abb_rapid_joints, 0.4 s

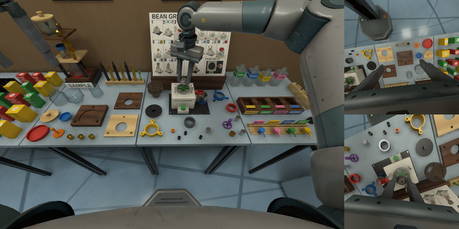R joints 105 20 -101 87 -76 85 -85, 649 -65 156, 0 0 -100, 50 86 0, 38. L joints 130 64 -99 107 -64 111 -133, 478 407 352, 0 0 -100, 0 100 0, 128. Torso joints 676. Base. Camera 131 1 544, 61 -1 -79, -1 -100 0
T_ROB_R: MoveAbsJ [104.5,20.2,-101.1,86.8,-76.0,84.6,-85.2], vmax, fine, tool0;
T_ROB_R: g_MoveTo 37.7;
T_ROB_L: MoveAbsJ [130.4,63.9,-98.6,106.9,-64.3,110.9,-133.5], vmax, fine, tool0;
T_ROB_L: g_MoveTo 128.0;
Set_torso [676.1];
Set_base [0.0,0.0,0.0];

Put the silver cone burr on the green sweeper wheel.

T_ROB_R: MoveAbsJ [102.2,20.4,-102.1,87.6,-78.1,82.5,-84.5], vmax, fine, tool0;
T_ROB_R: g_MoveTo 34.1;
T_ROB_L: MoveAbsJ [130.4,63.9,-98.6,106.9,-64.3,111.0,-133.5], vmax, fine, tool0;
Set_base [-0.1,0.1,0.0];
